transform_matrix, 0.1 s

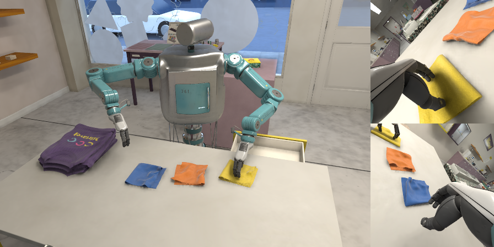R 471 -351 937, 0 0 -100, 91 41 0, 40, tips 15 19 124, 22 74 125, 4 74 125. L 583 189 817, 1 0 -100, -89 45 -1, 60, tips 15 -9 124, 22 -84 126, 4 -85 125. Base. Camera 1570 -64 1618, -88 1 -48, 3 100 -4
right matrix: -0.409 0.912 -0.002 0.471 0.912 0.409 0.002 -0.351 0.003 0.000 -1.000 0.937; gripper: 0.040; thumb: 0.015 0.019 0.124; index: 0.022 0.074 0.125; middle: 0.004 0.074 0.125
left matrix: -0.455 -0.891 0.009 0.583 -0.891 0.455 -0.005 0.189 0.000 -0.011 -1.000 0.817; gripper: 0.060; thumb: 0.015 -0.009 0.124; index: 0.022 -0.084 0.126; middle: 0.004 -0.085 0.125
base: 0.000 0.000 0.000

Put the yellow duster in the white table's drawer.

right matrix: -0.409 0.912 -0.002 0.471 0.912 0.409 0.002 -0.351 0.002 -0.001 -1.000 0.937; thumb: 0.016 0.019 0.124; middle: 0.004 0.073 0.125
left matrix: -0.439 -0.898 0.001 0.570 -0.898 0.439 -0.005 0.198 0.004 -0.003 -1.000 0.815; gripper: 0.061; thumb: 0.014 -0.008 0.124; middle: 0.003 -0.084 0.126
